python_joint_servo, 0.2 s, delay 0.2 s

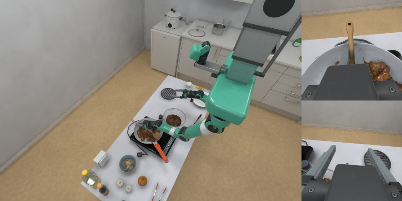R joints 0 -17 126 0 -44 0, 397 -200 261, 91 0 -42, 0 -100 -1, 80. L joints -2 20 58 -5 -27 6, 552 187 117, 79 1 -61, 1 -100 0, 11. Torso joints 382. Base. Camera 58 787 1346, 34 -56 -76, -86 -52 0
right.servo_j([0.003, -0.297, 2.200, 0.006, -0.769, 0.000])
right.gripper.move(0.080)
left.servo_j([-0.041, 0.354, 1.018, -0.091, -0.464, 0.110])
left.gripper.move(0.011)
torso.move(0.382)
base.move(0.000, 0.000, 0.000)

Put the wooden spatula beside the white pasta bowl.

left.servo_j([-0.040, 0.271, 1.428, -0.064, -0.719, 0.074])
left.gripper.move(0.000)
